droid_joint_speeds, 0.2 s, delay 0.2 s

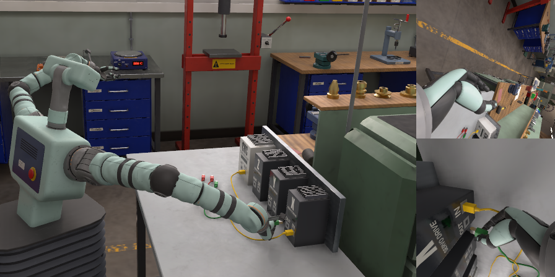R joints 55 102 -82 64 -8 52 -108, 528 -638 61, 93 37 -2, -2 -2 -100, 1, tips 13 31 104, 13 51 105, 6 38 53. L joints 38 100 -6 85 140 -55 142, 596 446 342, 74 -65 17, -39 -20 90, 13, tips 13 -21 104, 13 -58 105, 5 -36 62. Torso joints 174. Base. Camera -621 -1565 914, 62 69 -36, 75 -66 4

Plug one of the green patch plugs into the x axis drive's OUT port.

[-0.04, -0.07, 0.01, -0.10, 0.02, 0.05, -0.05, 1.00, -0.005, -0.020, 0.015, -0.004, 0.020, 0.015, 0.000, 0.000, -0.005, -0.02, 0.01, 0.02, 0.00, 0.01, 0.01, -0.01, 0.84, 0.000, 0.000, 0.000, 0.000, 0.000, 0.000, 0.000, 0.000, 0.000, 0.000, 0.000, 0.000, 0.00]
